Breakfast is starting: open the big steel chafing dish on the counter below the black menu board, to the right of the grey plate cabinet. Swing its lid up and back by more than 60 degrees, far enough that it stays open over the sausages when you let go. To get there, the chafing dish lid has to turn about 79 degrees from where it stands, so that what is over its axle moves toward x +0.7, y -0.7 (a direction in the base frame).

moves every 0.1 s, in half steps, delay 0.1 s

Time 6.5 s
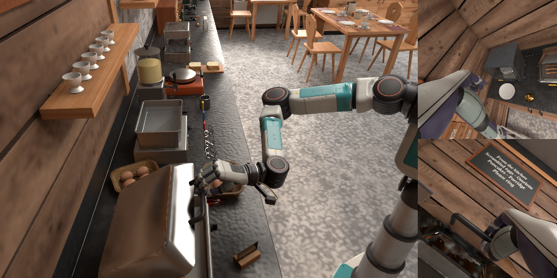C535 R490641395418555484446416490000t516541620i521558621m505553622r488553619l473557607e561625486 L591555334500600500567500574093t515510622i521397619m504395623r487394619l472399598e678549337

R438418497i499494499
R434420497498500504500
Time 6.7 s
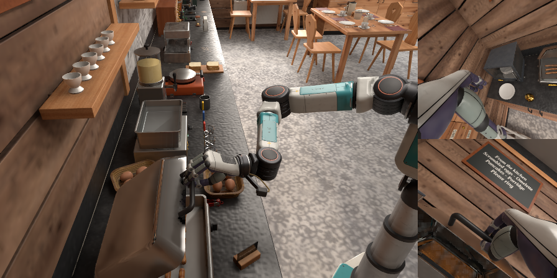C535 R483632394417554484447416490000t516541620i521558621m505553622r488553619l473557607e560623484 L591555334500600500567500574093t515510622i521397619m504395623r487394619l472399598e678549337

R428426496
R424430498500500504500i500493498
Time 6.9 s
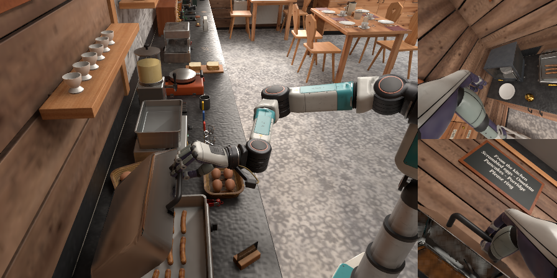C535 R475625394417553484448415490000t516541620i521558622m505552622r488553619l473557607e559622481 L591555334500600500567500574093t515510622i521397619m504395623r487394619l472399598e678549337

R422434498500500504500m500497499l501498500
R420440498m500498499
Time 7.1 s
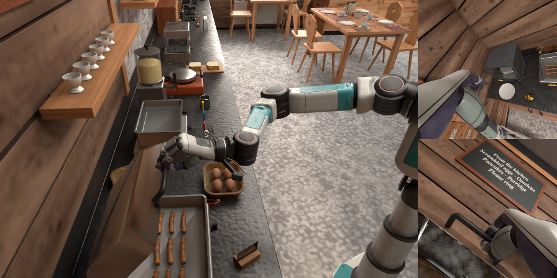C535 R466618394417553484448415489000t516541620i521558622m505552621r488552619l473556607e557621476 L591555334500600500567500574093t515510622i521397619m504395623r487394619l472399598e678549337

R416446497498502504500e487478441
R414452497
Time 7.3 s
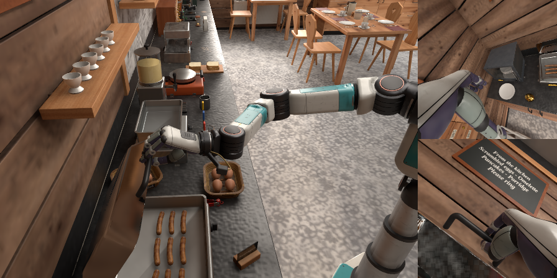C535 R456613393416553484448415490000t516541620i521557622m504551621r488552619l473556607e556619469 L591555334500600500567500574093t515510622i521397619m504395623r487394619l472399598e678549337

R420458498498500504500
R430466498498500504500
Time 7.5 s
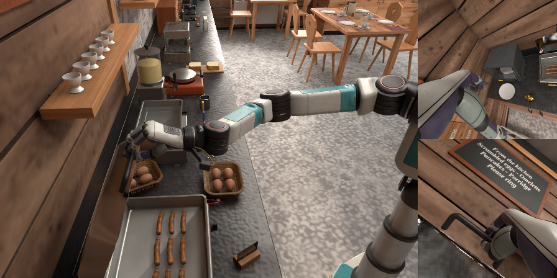C535 R446609393416552484449414490000t516541620i521557622m504551621r488552619l473556607e555617461 L591555334500600500567500574093t515510622i521397619m504395623r487394619l472399598e678549337

R442474499500500504500m500499500
R454478498
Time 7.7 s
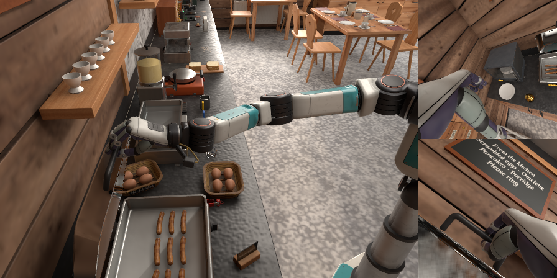C535 R438607392416551484450414490000t516541620i521557622m504551621r488552619l473556607e555614452 L591555334500600500567500574093t515510622i521397619m504395623r487394619l472399598e678549337

R466480499
R478484500t502517492
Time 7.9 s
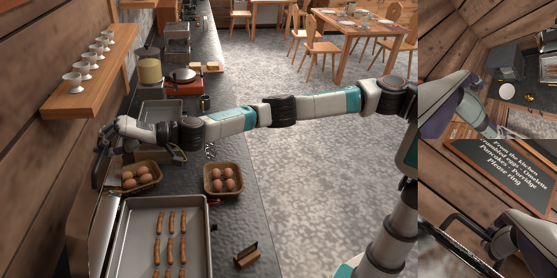C535 R433606392415551484450414490000t516541621i521557622m504551622r488552619l473555607e555611444 L591555334500600500567500574093t515510622i521397619m504395623r487394619l472399598e678549337

Rl500499500
R504490500
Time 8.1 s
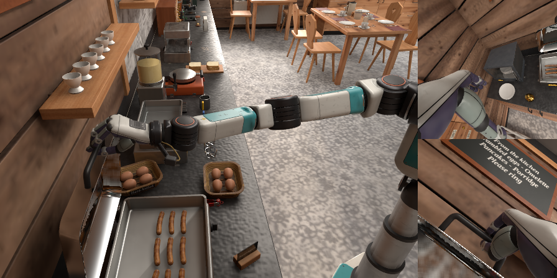C535 R431606392415551484450414490000t516540621i521557622m504551622r488552619l473555607e556609440 L591555334500600500567500574093t515510622i521397619m504395623r487394619l472399598e678549337

hold
hold
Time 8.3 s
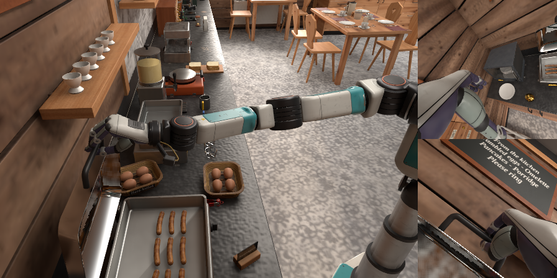C535 R431606392415550484451414490000t516540621i521557621m504551622r488552619l473555607e556609440 L591555334500600500567500574093t515510622i521397619m504395623r487394619l472399598e678549337

R504494500t501514494i500496499r499500500
Rt500506498i500499500m500499500r499500500
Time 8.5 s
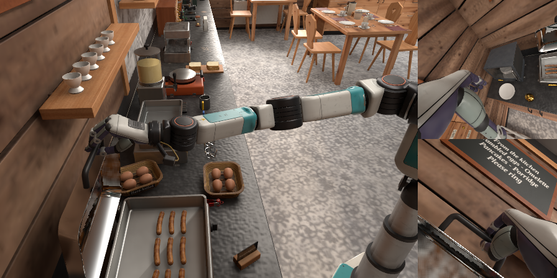C535 R431606392415550484451414490000t516540621i521557621m504551622r488552619l473555607e556609440 L591555334500600500567500574093t515510622i521397619m504395623r487394619l472399598e678549337

Rt500499500i499500500m500501500r501500500l500501500
Ri500501500r501501500
